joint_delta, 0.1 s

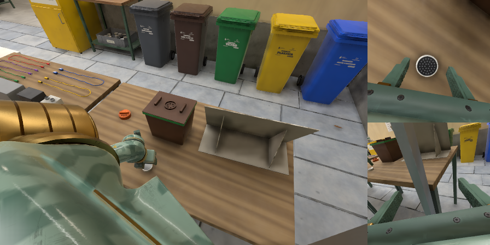R joints -18 22 4 74 144 -75 78, 305 -257 92, 60 79 -15, 80 -60 2, 110. L joints -33 35 8 105 39 -71 -107, 224 477 51, 23 22 -95, 70 -71 0, 72. Torso joints 500. Base. Head 48 47. Camera 77 60 738, 46 51 -73, 75 -66 0

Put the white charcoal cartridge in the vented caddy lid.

R500500500500501499500500 L519495477456478540482500 B500500500
